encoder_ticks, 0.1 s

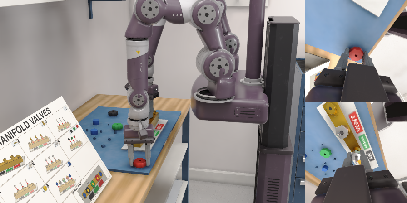R joints -33 21 34 104 0 21 139, 342 -2 96, 0 0 -100, -96 28 0, 27. L joints 19 15 56 108 2 2 -96, 291 269 29, 0 0 -100, -97 -25 0, 43. Torso joints 787. Base. Camera -32 1356 590, 23 -93 -30, -97 -24 -2
1669,2292,2432,3232,2053,2283,3630,27,2264,2218,2686,3272,2070,2066,951,43,787,0,0,2048

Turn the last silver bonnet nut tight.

1669,2292,2431,3233,2053,2284,3818,21,2264,2218,2686,3272,2070,2066,952,37,787,0,0,2048
